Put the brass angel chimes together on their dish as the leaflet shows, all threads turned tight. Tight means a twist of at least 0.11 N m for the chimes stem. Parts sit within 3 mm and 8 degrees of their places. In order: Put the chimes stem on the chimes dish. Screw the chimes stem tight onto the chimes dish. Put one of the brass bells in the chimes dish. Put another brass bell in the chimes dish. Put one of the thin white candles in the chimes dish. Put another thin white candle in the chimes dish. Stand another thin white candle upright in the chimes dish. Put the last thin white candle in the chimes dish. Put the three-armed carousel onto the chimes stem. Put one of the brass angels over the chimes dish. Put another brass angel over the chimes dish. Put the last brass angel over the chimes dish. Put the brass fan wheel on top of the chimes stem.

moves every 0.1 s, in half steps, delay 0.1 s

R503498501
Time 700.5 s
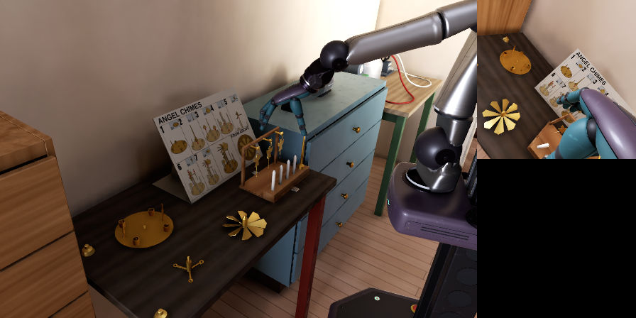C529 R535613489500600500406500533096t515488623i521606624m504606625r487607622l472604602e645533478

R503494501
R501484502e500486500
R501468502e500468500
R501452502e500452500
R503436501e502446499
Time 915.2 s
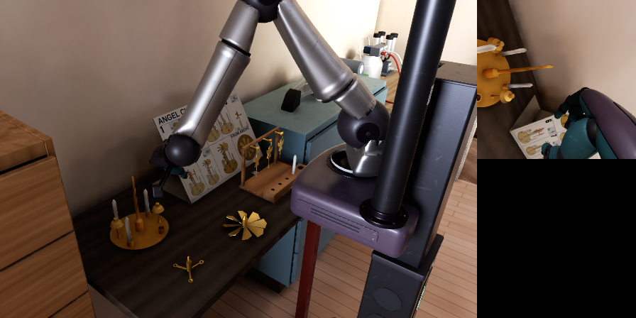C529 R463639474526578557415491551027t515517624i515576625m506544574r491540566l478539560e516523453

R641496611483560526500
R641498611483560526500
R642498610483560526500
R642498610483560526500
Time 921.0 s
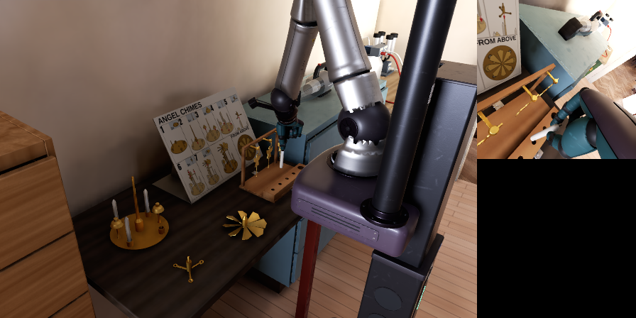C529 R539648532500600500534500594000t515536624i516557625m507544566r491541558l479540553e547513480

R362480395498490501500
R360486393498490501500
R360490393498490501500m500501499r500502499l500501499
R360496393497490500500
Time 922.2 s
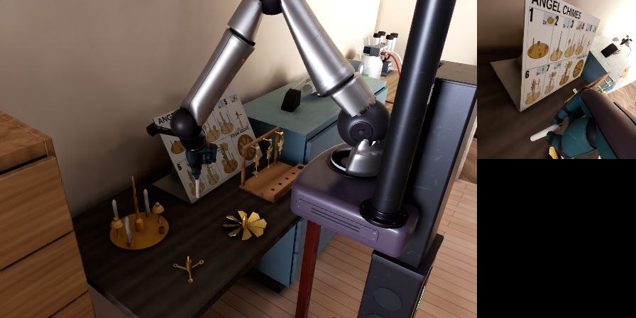C529 R472648483501600500518500598000t515536624i516557625m507545563r490543556l478542551e519524466

R393552418500492503500e421580460
R415542436500492503500
R437532451
R462518472
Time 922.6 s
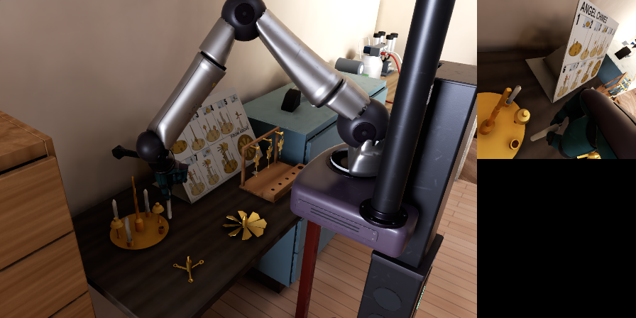C529 R452657469500600500513500599000t515536624i516557625m507545563r490543556l478542551e504538460

hold
hold
Rt502510497
hold
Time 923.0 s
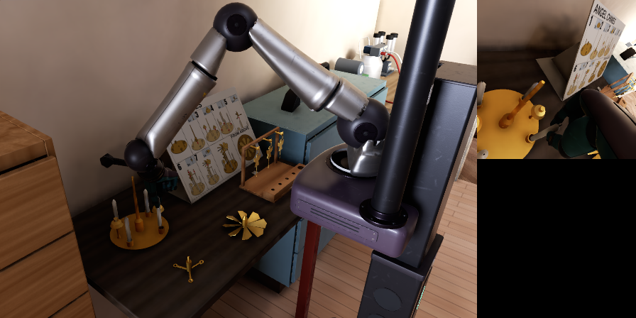C529 R449659466500600500512500599000t515536624i516557625m507545563r490543556l478542551e502540459

hold
R503500500
hold
R504500502
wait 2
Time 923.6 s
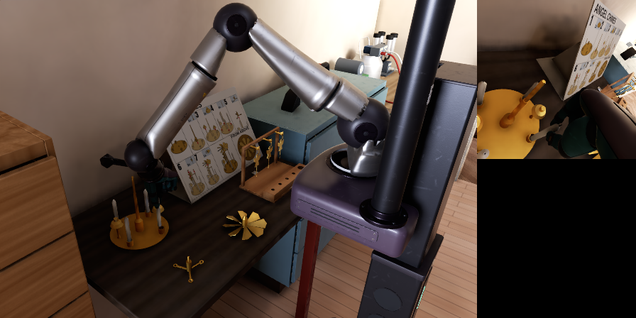C529 R448659466500600500512500599000t515536624i516557625m507545563r490543556l478542551e502541459

R504500502502500499500
R504502502504500499500
R504504502506500498500
R503504500507500496500
R504504502
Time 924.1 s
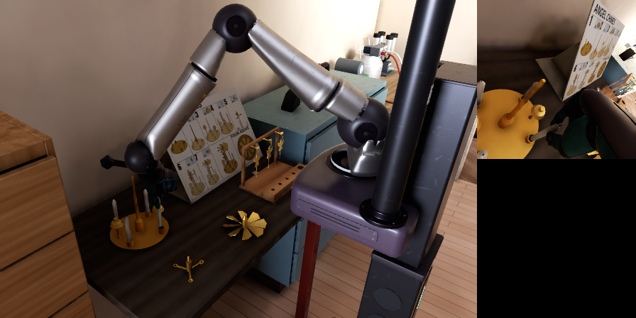C529 R449660466500600501512499599000t515536624i516557625m507545563r490543556l478542551e502541458

R504504502
R506506500
R504508499
R504510499
